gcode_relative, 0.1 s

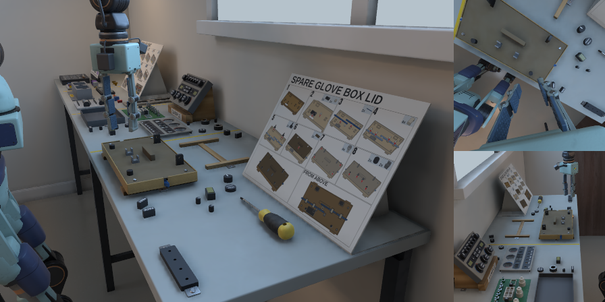R 325 -222 174, 0 0 -100, 71 -70 0, 45. Base. Camera 143 -1172 422, 41 85 -33, 90 -44 -1

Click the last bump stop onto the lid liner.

G91 G1 X-8.3 Y6.3 Z12.0 A0.0 B0.0 C0.0 S84.8
